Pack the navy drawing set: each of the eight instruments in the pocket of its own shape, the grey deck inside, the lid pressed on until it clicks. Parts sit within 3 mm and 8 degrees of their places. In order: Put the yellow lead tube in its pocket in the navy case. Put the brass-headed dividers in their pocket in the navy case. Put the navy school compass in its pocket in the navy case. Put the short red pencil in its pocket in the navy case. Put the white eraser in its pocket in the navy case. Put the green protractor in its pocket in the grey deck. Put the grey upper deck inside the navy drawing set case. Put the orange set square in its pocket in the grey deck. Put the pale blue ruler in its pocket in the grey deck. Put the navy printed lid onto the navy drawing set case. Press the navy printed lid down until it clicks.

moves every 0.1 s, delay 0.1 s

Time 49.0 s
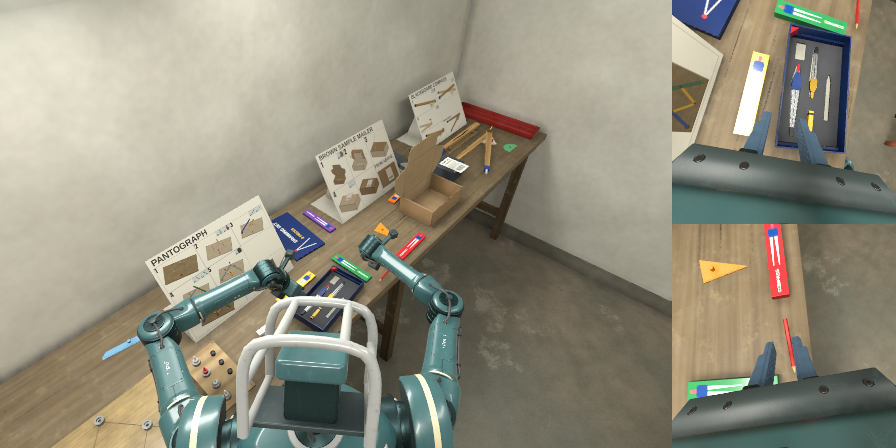C541 R546763493532584544580500440024e572714409 L471754458533585540577500436036e391711388

L462503467504505495500e456505455
L462506467504505495500e461502453
L463509468504506495500
L466512471504505496500
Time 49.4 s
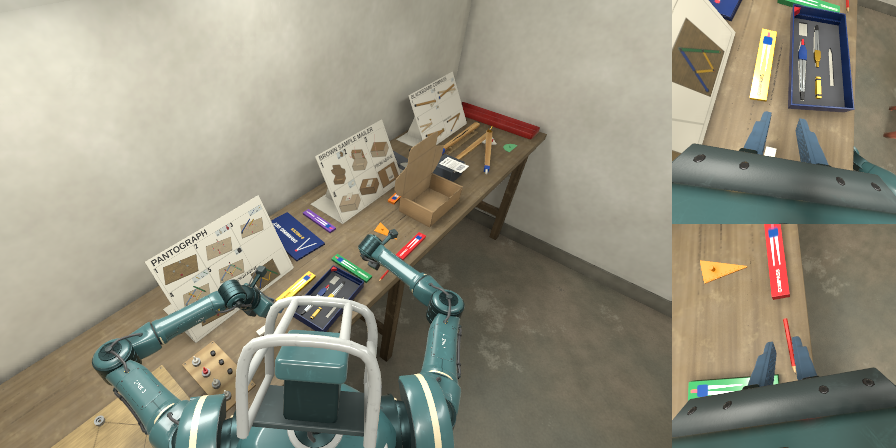C541 R546763493532584544580500440024e572714409 L452755442543579544572500430036e372713369

L476513480503503497500
L487515488
L495511495
hold
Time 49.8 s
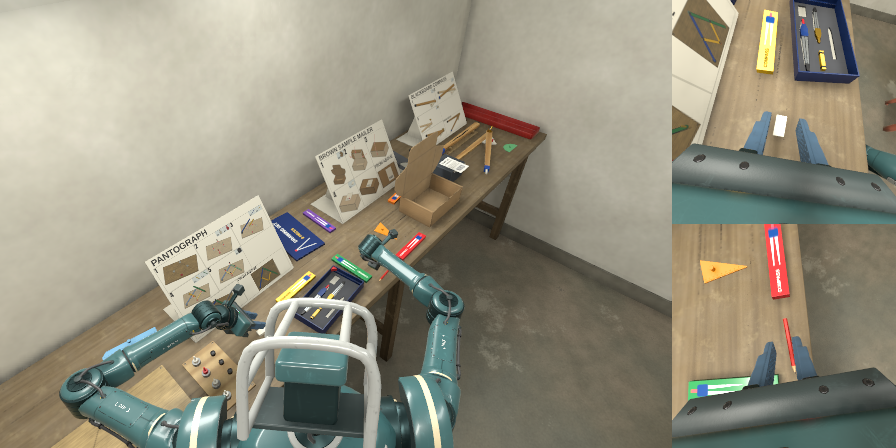C541 R546763493532584544580500440024e573715409 L442761433548575545568500427036e364715354

hold
hold
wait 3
R503510502
R506519504500501500500
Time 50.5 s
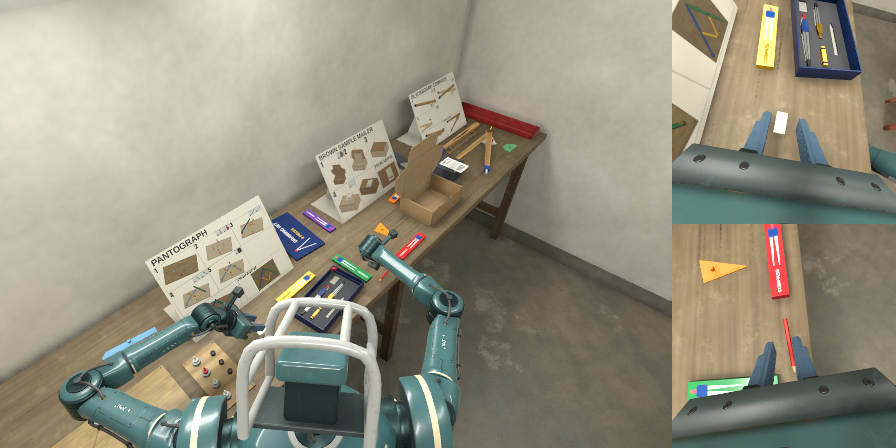C541 R546763493532584544580500440024e573715409 L441762433548575545568500427036e364715354

R507523504
R506520504500501500500
R504517503
R501513501
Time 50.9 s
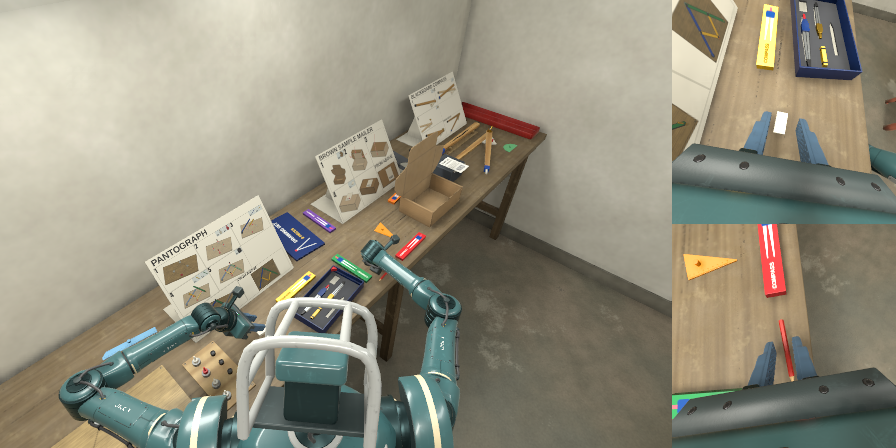C541 R549772495533584544579500439024e571718409 L441762433548575545568500427036e364715354

R500507500
hold
hold
R500501500500500500484
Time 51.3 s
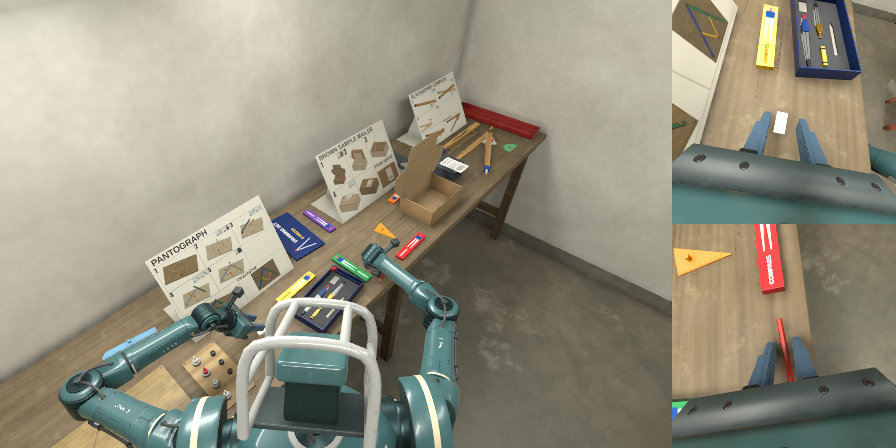C541 R549775495533584544579500439024e571720409 L441762433548575545568500427036e364715354

hold
hold
hold
hold
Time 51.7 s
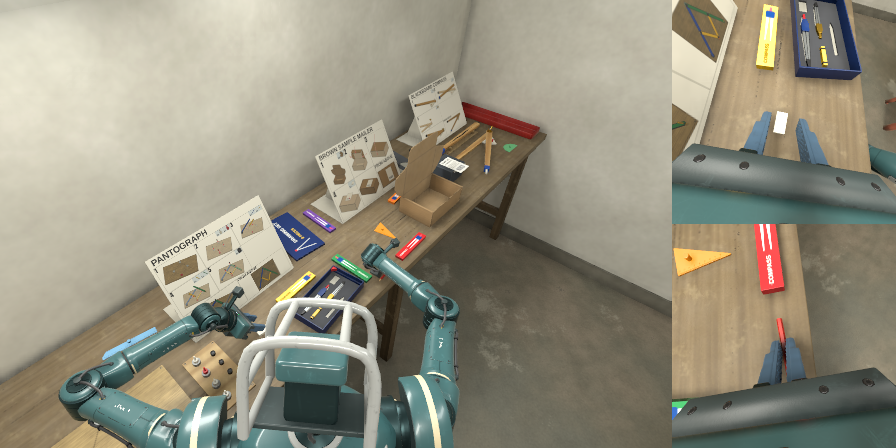C541 R549775495533584544579500439008e571720409 L441762433548575545568500427036e364715354

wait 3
R500487500 L500496500500501500500
R500473498500499500500 L500493500
R502464492500494500500 L500498500
R502465484500489500500 L501505500
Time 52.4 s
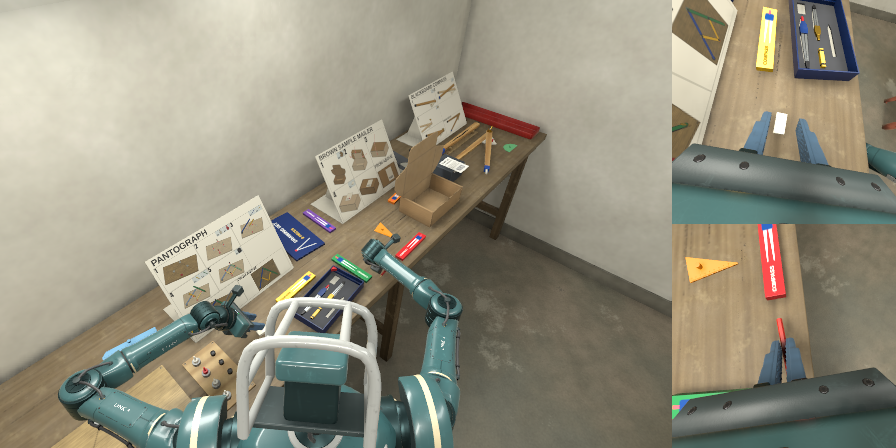C541 R549770495533584544580500440008e572717409 L441760433549575544568500426036e363715353

R503467478500485500500 L501506500
R503470473500482500500e539485482
R504474470500481500500
R504479469499481500500
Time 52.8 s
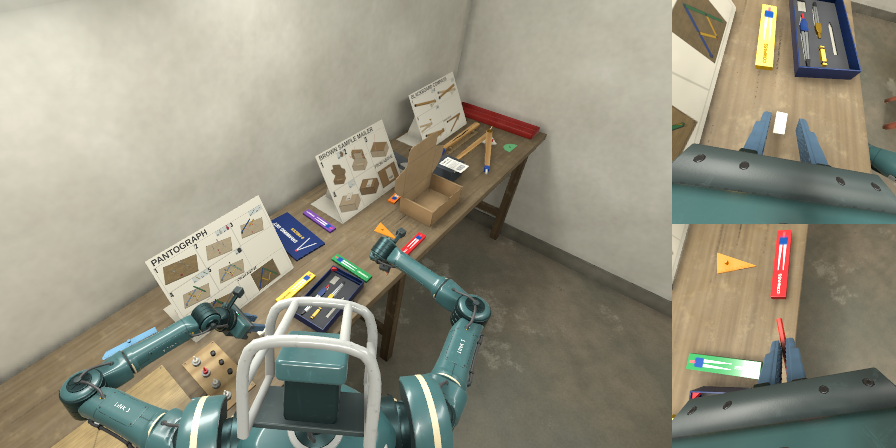C541 R550754484521583551592500461007e587711403 L441762433549575544568500426036e364715354

R504486466499481500500
R504490463500481500500
R505494461500481500500
R505497461499480500500
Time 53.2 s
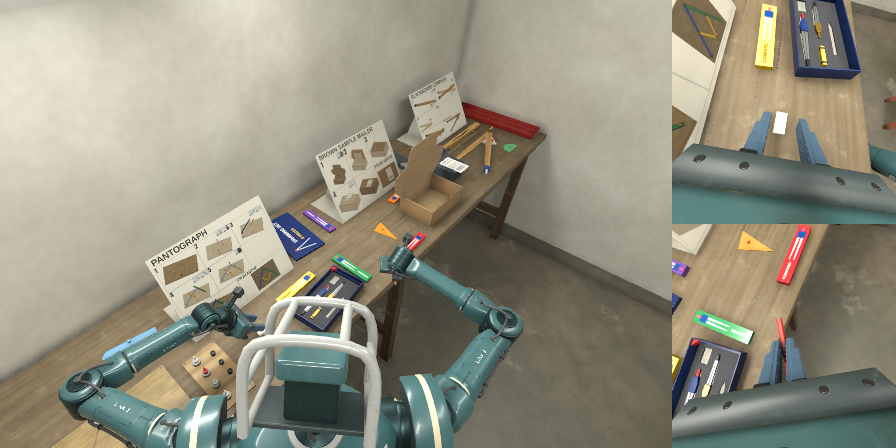C541 R552748469507583555599500488007e602709392 L441762433549575544567500426036e364715354

R505496460499480500500
R504491460500481500500
R504487461500481500500
R504485464500482500500
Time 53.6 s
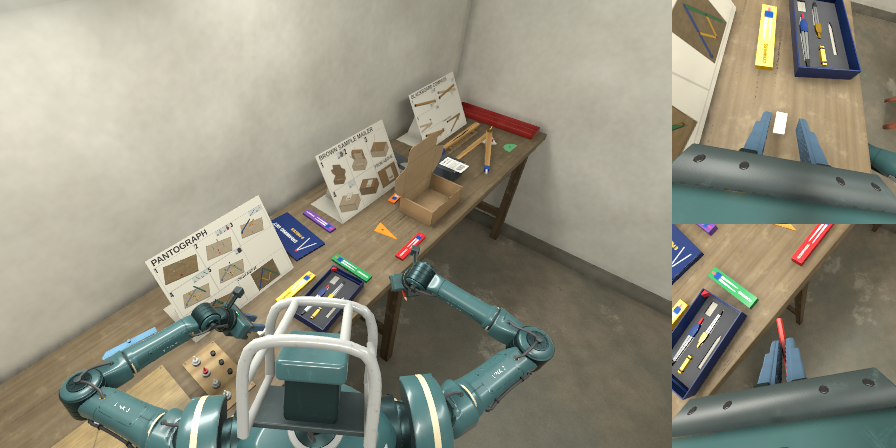C541 R553745452491584554599500516007e614708377 L441762433549575544568500426036e364715354

R504486471500485500500
R502489479499489500500
R501495489499494500500
R500498497
